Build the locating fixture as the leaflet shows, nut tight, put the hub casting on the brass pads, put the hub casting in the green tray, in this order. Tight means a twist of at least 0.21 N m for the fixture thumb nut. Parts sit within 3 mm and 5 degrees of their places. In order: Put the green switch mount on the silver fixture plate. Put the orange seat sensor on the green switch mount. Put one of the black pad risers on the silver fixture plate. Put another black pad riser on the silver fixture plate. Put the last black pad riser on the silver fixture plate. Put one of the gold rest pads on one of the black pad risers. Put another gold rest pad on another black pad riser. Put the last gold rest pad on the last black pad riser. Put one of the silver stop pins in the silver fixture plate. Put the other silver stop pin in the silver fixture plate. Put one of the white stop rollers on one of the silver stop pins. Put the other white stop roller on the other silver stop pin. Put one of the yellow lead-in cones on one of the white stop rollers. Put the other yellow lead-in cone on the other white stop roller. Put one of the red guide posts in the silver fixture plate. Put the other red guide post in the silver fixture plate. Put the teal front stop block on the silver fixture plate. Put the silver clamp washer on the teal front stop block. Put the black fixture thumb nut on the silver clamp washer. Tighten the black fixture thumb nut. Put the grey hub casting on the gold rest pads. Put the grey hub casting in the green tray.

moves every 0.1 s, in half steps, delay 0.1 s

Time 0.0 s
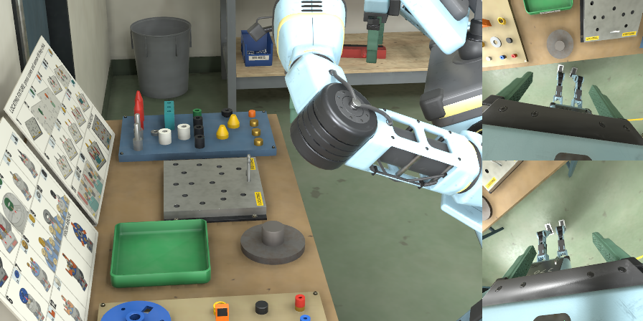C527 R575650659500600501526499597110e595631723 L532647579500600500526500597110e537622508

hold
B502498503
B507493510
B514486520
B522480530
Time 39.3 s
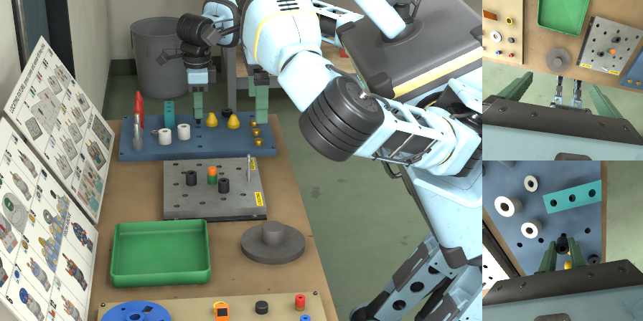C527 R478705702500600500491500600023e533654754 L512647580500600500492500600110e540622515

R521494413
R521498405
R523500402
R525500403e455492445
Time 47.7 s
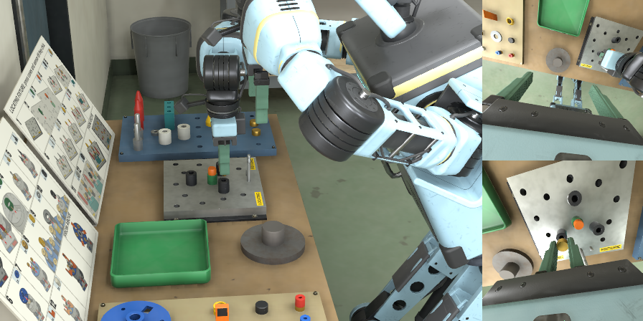C527 R494701621501600501491500600020e504650697 L512647580500600500492500600110e540622515

hold
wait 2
R500502500
R500506500
R498510499501500498500
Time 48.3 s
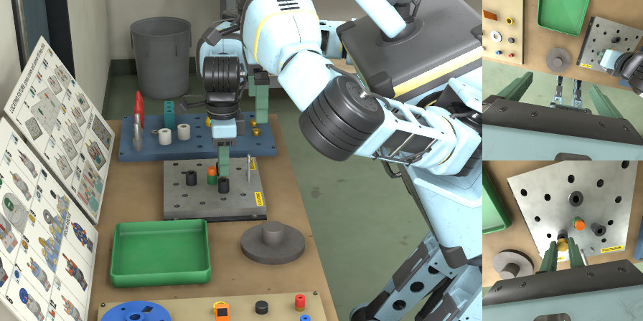C527 R494702621500600500491500600020e504650697 L512647580500600500492500600110e540622515

R498510499
R500510500
R500512500e501500503
R500512500
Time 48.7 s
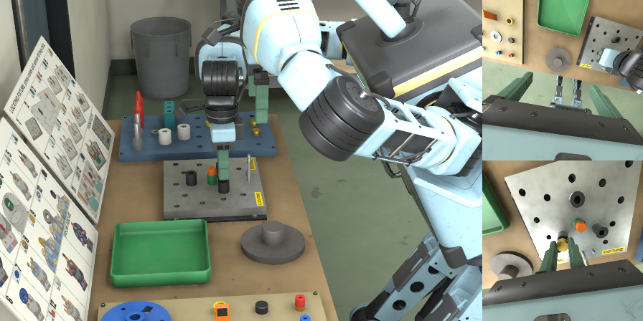C527 R494704621501600501491499600020e504652696 L512647580500600500492500600110e540622515

R500510500
R500510500
R500508500
hold
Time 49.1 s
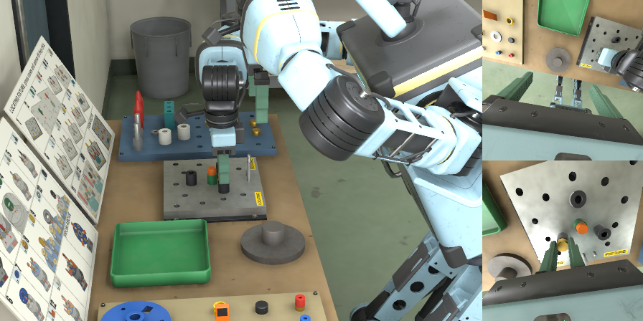C527 R494706621501600501491499600020e504652696 L512647580500600500492500600110e540622515

hold
R500502500500500500515
R500502500500500500512
hold
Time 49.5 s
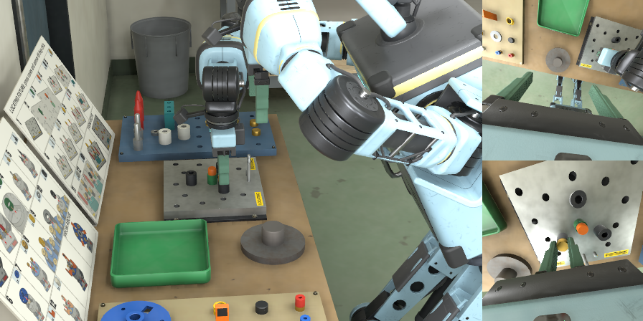C527 R494706621501600501491499600022e504652696 L512647580500600500492500600110e540622515

hold
R500498500
R500482500
R501466503
